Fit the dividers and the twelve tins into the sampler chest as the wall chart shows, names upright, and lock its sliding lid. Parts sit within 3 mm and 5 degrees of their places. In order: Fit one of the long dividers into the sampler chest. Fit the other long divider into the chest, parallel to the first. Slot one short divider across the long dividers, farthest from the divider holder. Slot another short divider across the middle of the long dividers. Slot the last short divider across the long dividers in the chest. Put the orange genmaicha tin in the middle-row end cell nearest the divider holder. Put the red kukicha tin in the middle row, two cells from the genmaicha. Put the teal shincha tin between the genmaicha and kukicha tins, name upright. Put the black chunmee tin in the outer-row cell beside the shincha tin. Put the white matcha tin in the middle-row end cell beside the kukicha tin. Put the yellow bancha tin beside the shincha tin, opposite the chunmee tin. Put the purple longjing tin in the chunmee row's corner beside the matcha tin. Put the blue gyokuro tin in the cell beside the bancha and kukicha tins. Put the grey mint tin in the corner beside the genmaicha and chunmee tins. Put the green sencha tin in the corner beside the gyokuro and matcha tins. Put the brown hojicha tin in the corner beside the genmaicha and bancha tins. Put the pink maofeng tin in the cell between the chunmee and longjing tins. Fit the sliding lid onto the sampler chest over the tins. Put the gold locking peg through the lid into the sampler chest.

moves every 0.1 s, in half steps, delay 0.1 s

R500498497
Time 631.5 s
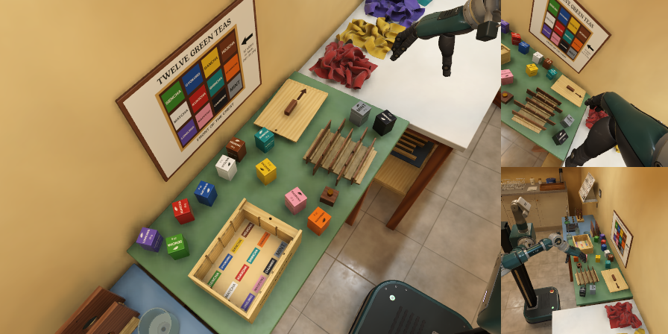C558 R582642401501600500418501557096t515488623i521606624m504606625r487607622l472604602e682602369

hold
Ri501500500r500489501l500498501
Ri502500500m501500500r500458494l502476507
Rm502500500r502437467l506446496
Rm502500500r503451448l507440468
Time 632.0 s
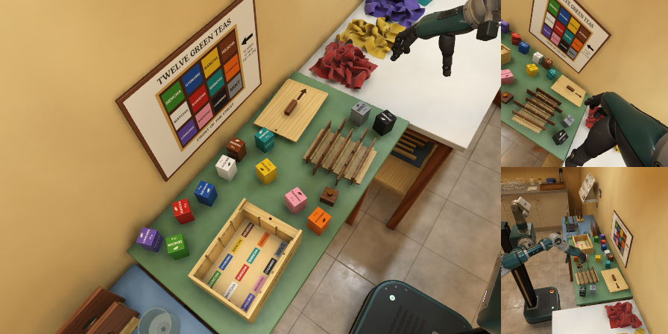C558 R582642401501600499418501557096t515488623i523605624m505606625r487575619l473587608e682602369

Ri501500500l505464455
Rl501491466
Rl500501485
Ri500498501r500501495
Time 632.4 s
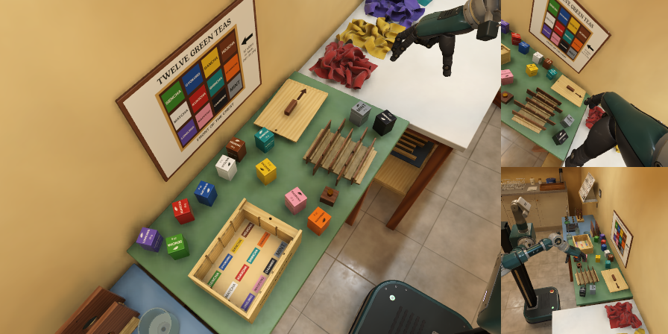C558 R582642401501600499418501557096t515488623i524605624m506606625r490539571l479538563e682602369

Rt500506501i500491501m500494500l500500497
Rt500511501i500486501m500488500
Rt500512501i500488500m500488500
Rt500512500i500490500m500488500
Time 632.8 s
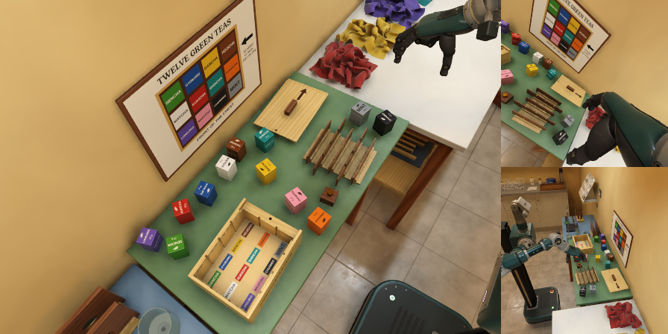C558 R582642401501600499417501556084t515496624i524593626m506597625r490540566l478539560e682602369

Rt500512500i500489500m500488500
Rt500513500i500489500m500488500
Rt500512500i500489500m500488500
Rt500511500i500488500m500488500
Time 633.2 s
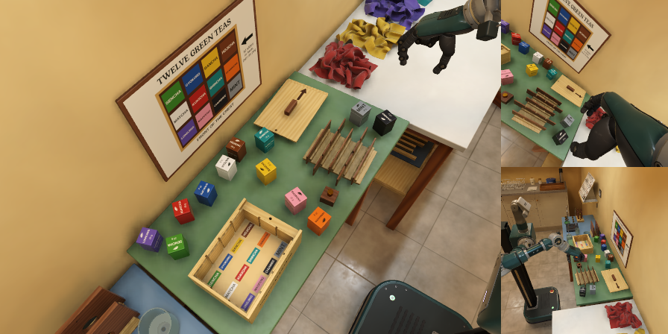C558 R582642401501600499417501556054t515512624i524579626m506582625r490540566l478539559e682602369

Rt500510500i500487500m500488500
Rt500509500i500488500m500488500
Rt500510500i500493500
Rt500509500i500496500m500494500
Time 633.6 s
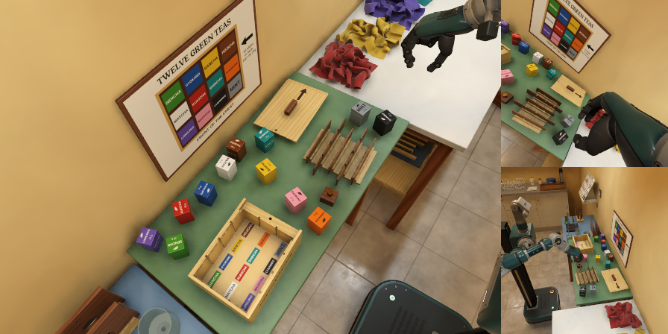C558 R582642401501600499417501556026t515524624i524564626m506567626r490540566l478539559e682602369

Rt500504499i500496499m500497499
Rt501514496i499491497m500491497r500500498l501501498
Rt500501500i500500499m500499500r499500500l501500500
Rt501507498i499498499m500497499r500500499l500500499
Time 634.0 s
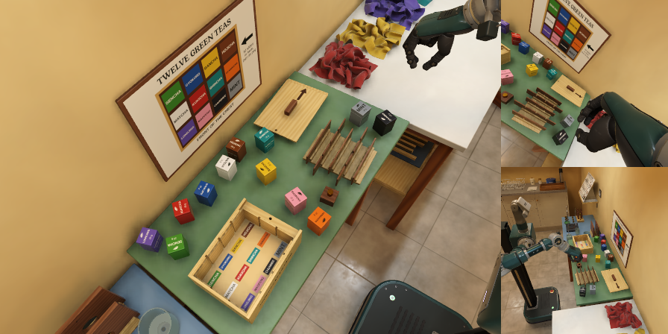C558 R582642401501600499417501556006t516536622i523557624m506559624r490540565l479539558e682602369

R500498497t499495502i501505502m500503502r500500501l500500501
R500496497m500502501
hold
Ri500501500
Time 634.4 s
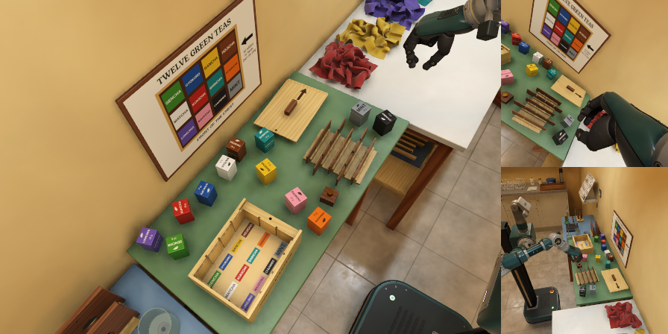C558 R582642401501600499417501556014t515533624i524561626m506561625r490540566l479539559e682602369

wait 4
R498498496
hold
R500498494
hold
R498498496
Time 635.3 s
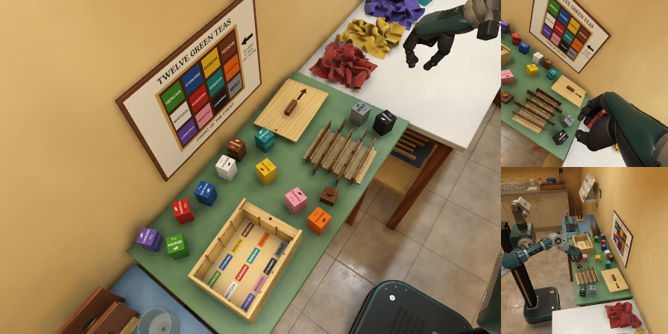C558 R582641401501600499417501556015t515532625i524562625m506561625r490540566l479539559e682602369

hold
hold
B502503500
B508512500
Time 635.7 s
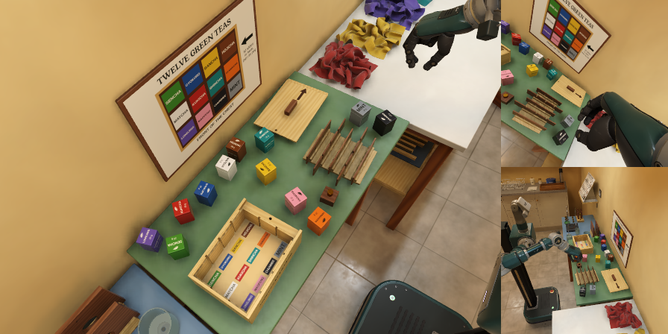C558 R582641400501600499418501557015t515532625i524562625m506561625r490540566l479539559e682602369

B517525500
B526538500
B532547500
B535553499
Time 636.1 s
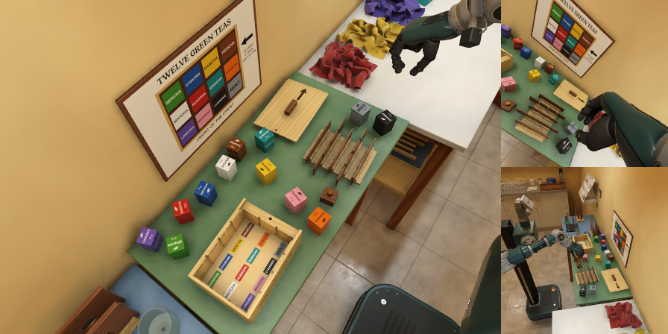C558 R570641395500600500417501556015t515532625i524562625m506561625r490540566l479539559e672602366

B536554499
B534551499
B530544500
B523535500
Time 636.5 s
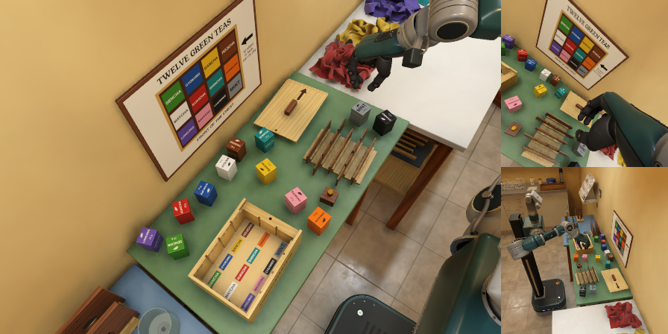C558 R546641386501600500418501557015t515532625i524562625m506562625r490540566l479539559e649602356

B516523500
B507511499
hold
hold
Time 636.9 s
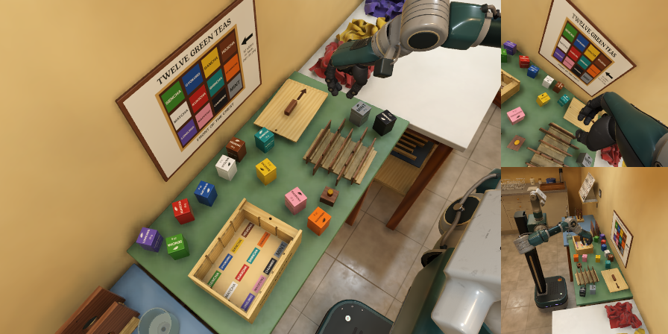C558 R536641383501600500418501557015t515532625i524562625m506562625r490540566l479539559e637602351

hold
hold
hold
hold
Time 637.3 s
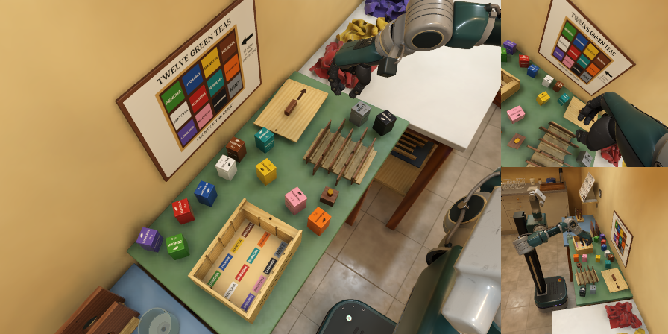C558 R538641383501600499418501557015t515532625i524562625m506562625r490540566l479539559e638602351

hold
hold
hold
R500502500
R504506504500502500500
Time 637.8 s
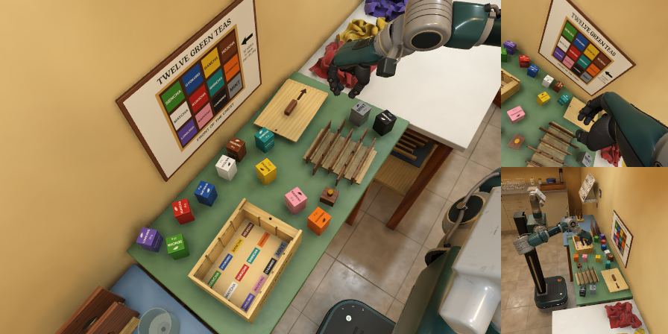C558 R537641383501600499418501557015t515532625i524562625m506562625r490540566l479539559e637602351

R509512511499504501500
R514518518500506503500e513522501
R514524523500508503500e514526502
R517532526500508503500e514530502
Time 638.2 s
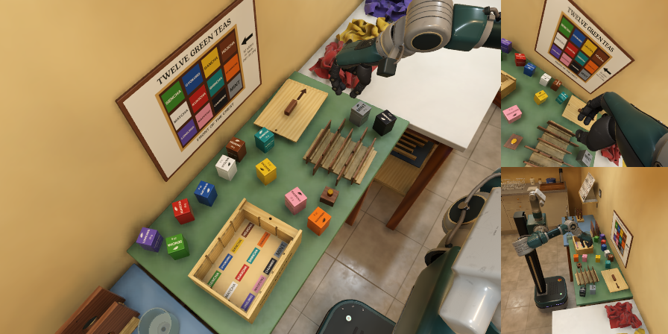C558 R539644386499600499419500559015t515532625i524562625m506562625r490540566l479539559e639604351

R520538529500510503500e516536503
R520546529500510503500e519542503
R520552529499510501500e514542505
R516558527497508503500e510544506
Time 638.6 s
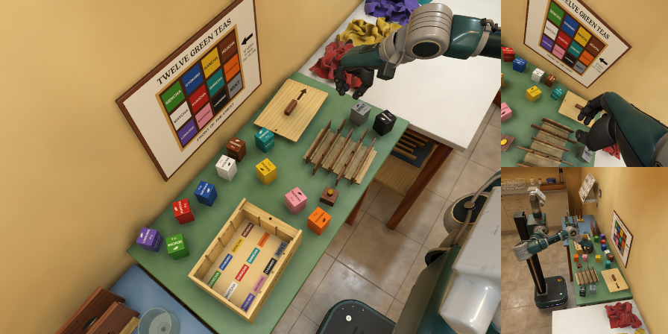C558 R543653392497600498423499564015t515532625i524562625m506562625r490540566l479539559e642611352

R513562525497506503500e510546506
R508568521499506501500e508548509
R504572517e502548513
R498574511500502500500e502548513
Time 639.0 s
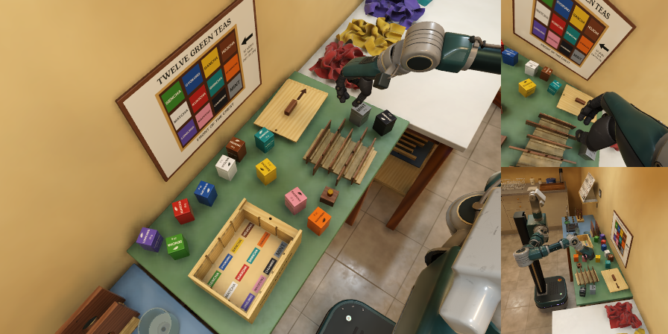C558 R546666397495600497426499568015t515532625i524562625m506562625r490540566l479539559e644620353

R495574506e501546511
R489572501500498500500e496544513
R487570496501496499500e488540516
R483566493501494499500e488538516
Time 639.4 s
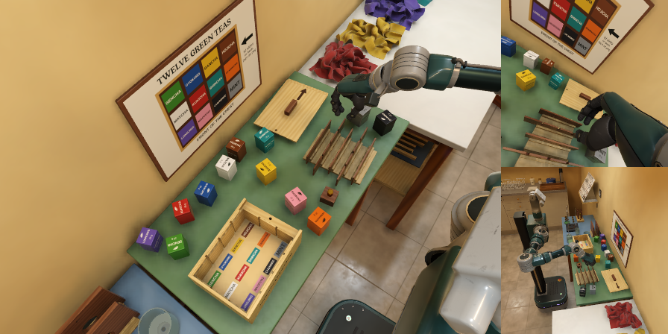C558 R544681398495600496426499567015t515532625i524562625m506562625r490540566l479539559e643630356

R481560491503494497500e488532516
R481556488503492497500e485526516
R479550487503492497500e485522516
R481544486503492497500
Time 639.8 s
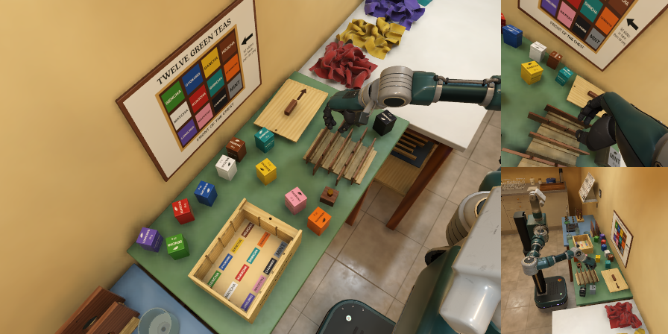C558 R540693397497600497422500563015t515532625i524562625m506562625r490540566l479539559e641636360

R484538485503492497500
R487530488503494497500
R488524489504494498500
R490518491
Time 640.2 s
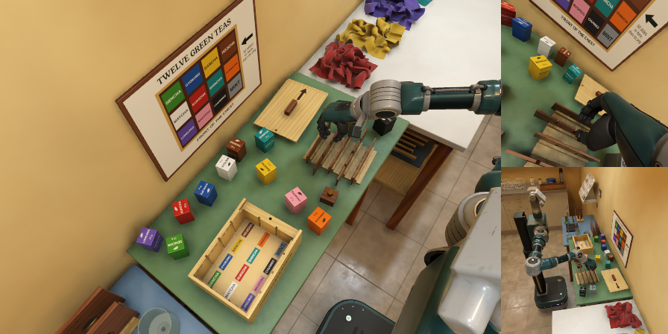C558 R537700395500600499420500559015t515532625i524562625m506562625r490540566l479539559e637638363

R494514492501496499500
hold
hold
hold
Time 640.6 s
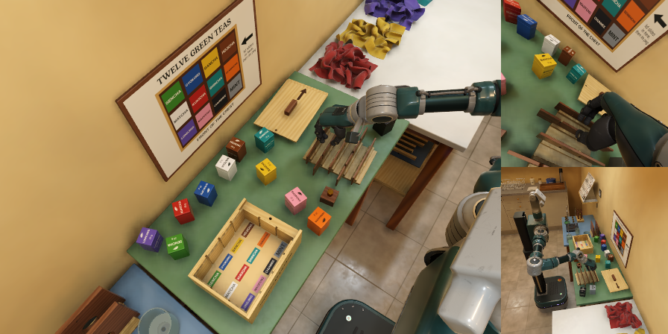C558 R536703394500600500418500557015t515532625i524562625m506562625r490540566l479539559e636638364

hold
R500500497
R500504494
R501510493501498501500
R501522493
R501538496
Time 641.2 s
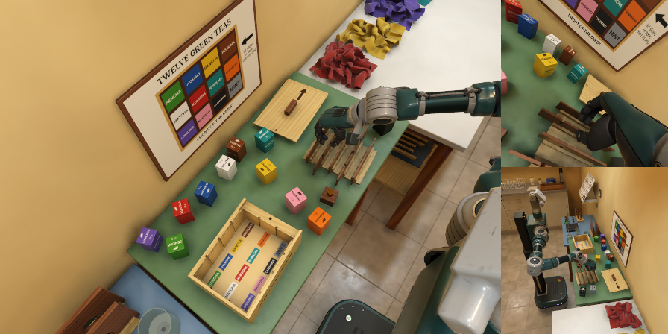C558 R536704393500600500418500557015t515532625i524562625m506562625r490540566l479539559e636638364

R500542497t500506500i500495500m500495500
R500532497
R500516497t500506500i500494500m500495500
Rt500505500i500494500m500495500
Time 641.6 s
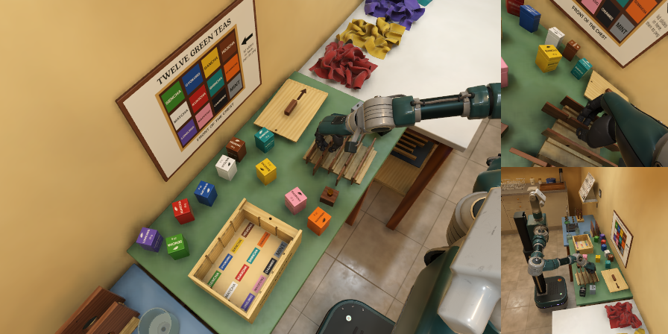C558 R536712393500600500418500557006t515537625i524557626m506557625r490540566l479539559e635638365

Rt500505500i500494500m500495500
Rt500502499i500498499m500499499
Rt501506497i499498498m500499498r500500498l500500499
Ri499499499r500500497l500500498
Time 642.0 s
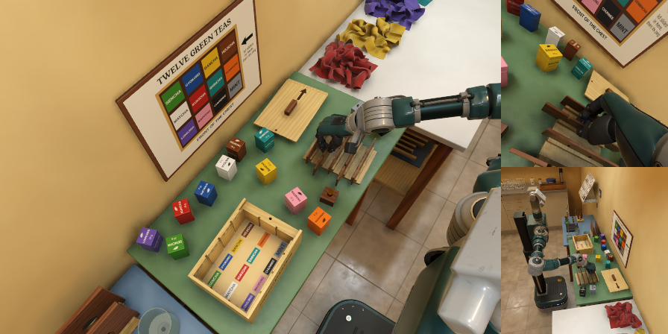C558 R536712393500600500418500557001t515538625i524554626m506555626r490540566l479539559e634638365

Rt501507498i499497499m500497499r500500497l501500497
Rt501506499i499496499m500496499r500500497
hold
Rr500501498l500501499
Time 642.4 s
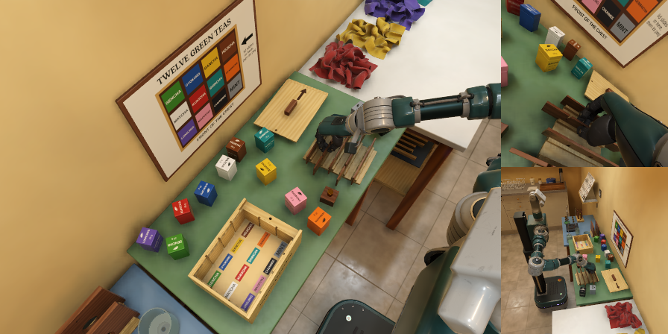C558 R536712393500600500418500557001t515539625i524554626m507555625r490540562l479539556e634638365

hold
hold
R500488497
R500472497
R498438496
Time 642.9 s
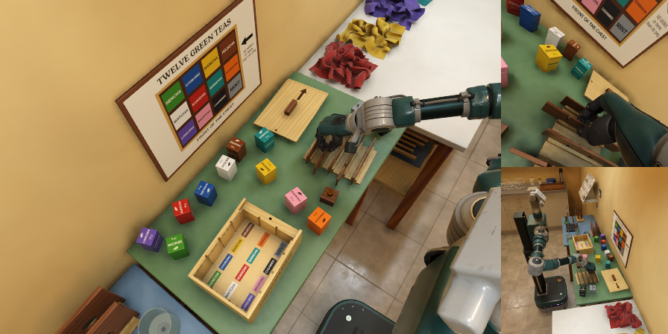C558 R536711393500600500418500557000t515539625i524554626m507555625r490541561l479540555e634638365

R495410490
R481400473
R465414452
R440448426
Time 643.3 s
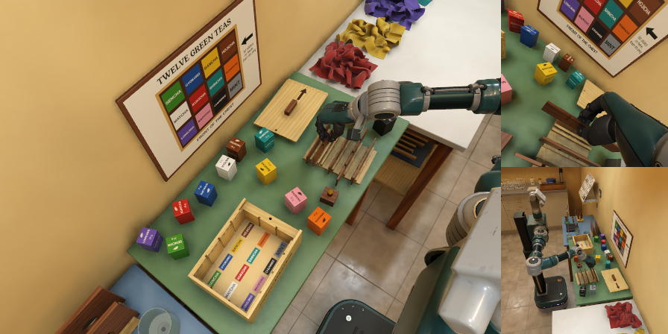C558 R534694390500600501418499557000t515539625i524554626m507555625r490541561l479540555e636638364

R422478404
R410496388
R404498382
R402500378499502501500e355508564
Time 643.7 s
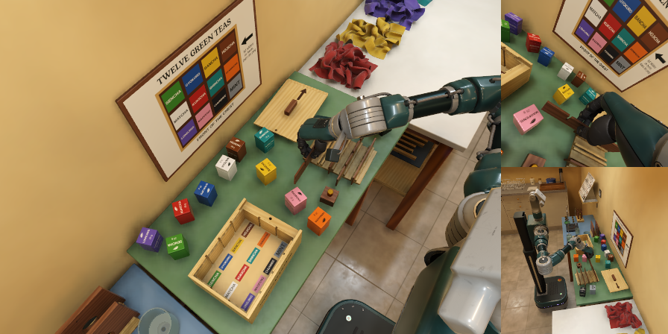C558 R518689371500600501418499557000t515539625i524554626m507555625r490541561l479540555e623640373

R402500378
R404498379
R405500378499500499500
R405500378
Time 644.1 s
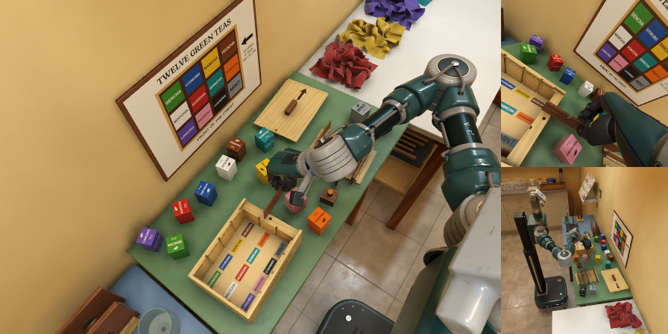C558 R499689348499600500418499558000t515539625i524554626m507555625r490541561l479540555e590642384

R405498378e314504474
R407498379e325502453
R410498385500502500500e342500442
R423498400
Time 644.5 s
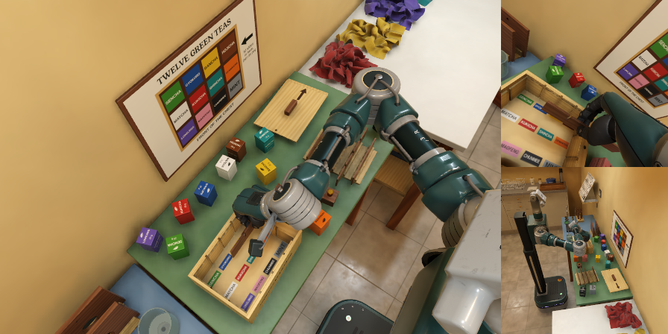C558 R480689324500600500418500558000t515539625i524554626m507555625r490541561l479540555e552643379

R442500421
R466496451
R483500474
R495500490
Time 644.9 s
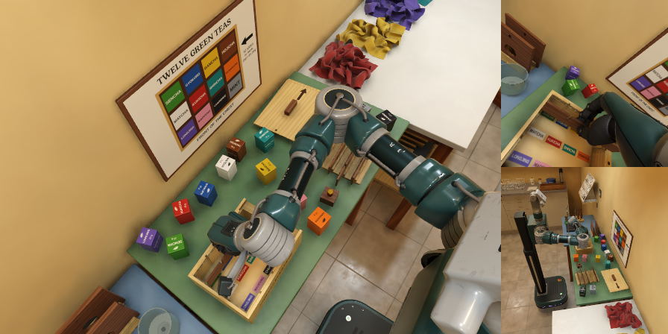C558 R469689311500600500419500559000t515539625i524554626m507555625r490541561l479540555e531644368

R498500496
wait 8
R501500499
hold
hold
hold
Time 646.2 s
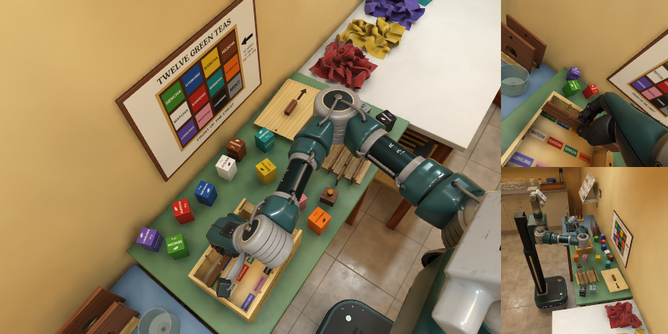C558 R468689310500600500419500558000t515539625i524554626m507555625r490541561l479540555e531644368

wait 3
R501500499503500500500
R503502500504498498500
R501502501506498500500
R501504501
R501508501503500500500
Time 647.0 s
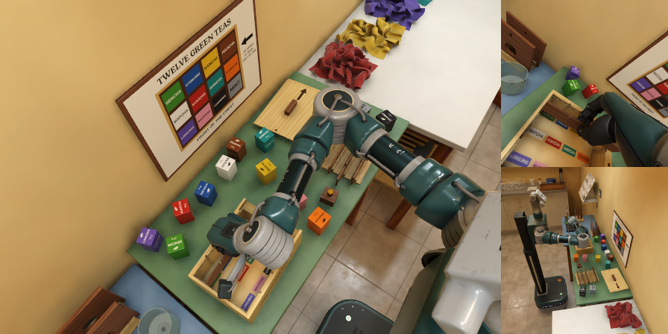C558 R469690311500600503418498558000t515539625i524554626m507555625r490541561l479540555e530644368

R501512499
R500516497
R500516494
R500514497
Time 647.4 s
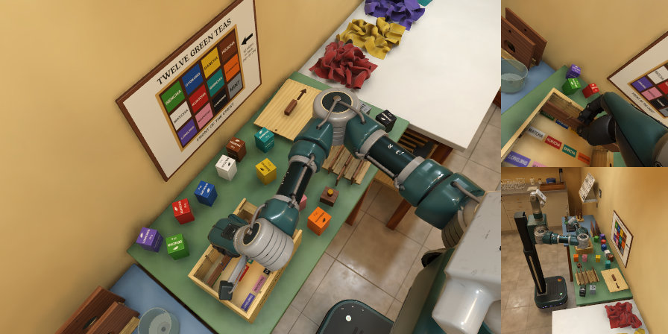C558 R469693311500600503418498558000t515539625i524554626m507555625r490541561l479540555e530645368

R500508497
R500504497
hold
hold
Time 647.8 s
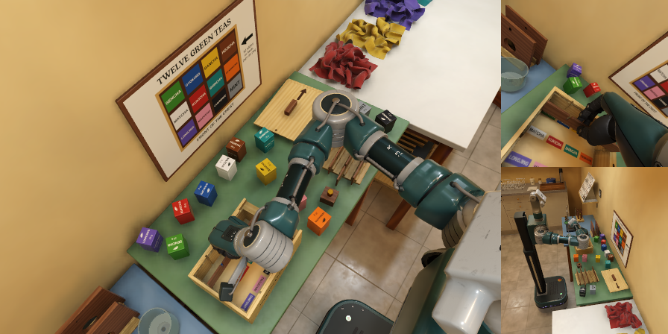C558 R469694311500600503418498558000t515539625i524554626m507555625r490541561l479540555e530646368

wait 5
R500500497
R500504497
R500508497
R501510499
R501508499
